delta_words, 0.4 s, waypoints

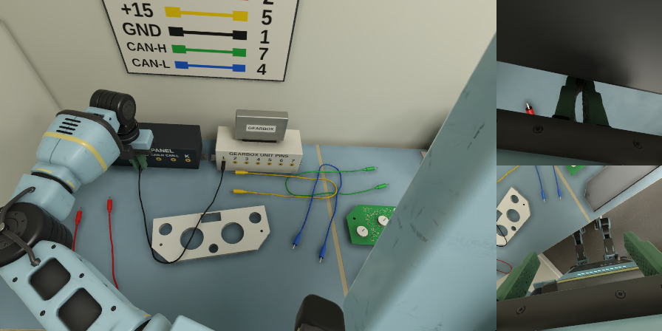R 272 224 160, 0 100 0, 93 0 -36, 110. L -277 607 459, 1 100 0, 100 -1 -2, 11. Base. Camera 662, 4 79 61, 100 -5 0

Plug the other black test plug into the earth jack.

R near 1 L near 4 tipaway 0 close 11 B499500500
